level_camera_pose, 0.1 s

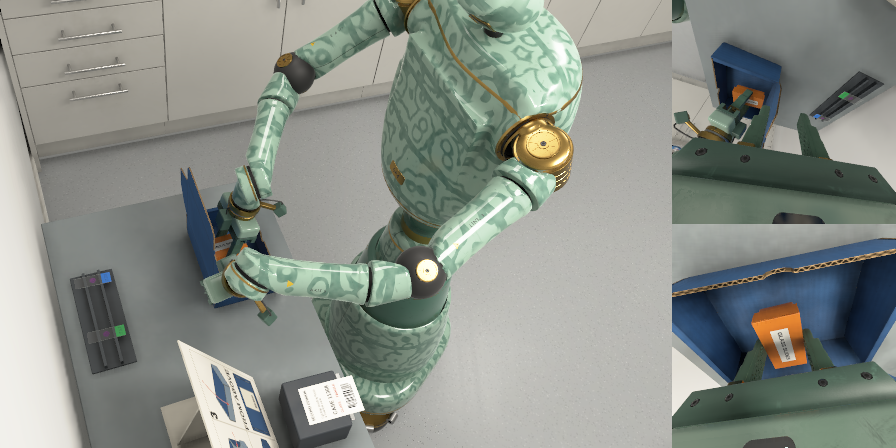R -43 1380 945, -23 97 -11, 43 0 -90, 49. L -39 1239 755, -26 87 41, -85 0 -53, 40. Base. Camera 1435, 12 80 59, 99 -15 0
R489845486477597489543500410049 L490810439474587541415500447040 B500500500

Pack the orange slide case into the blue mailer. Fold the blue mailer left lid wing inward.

R489848486477597488544500410039
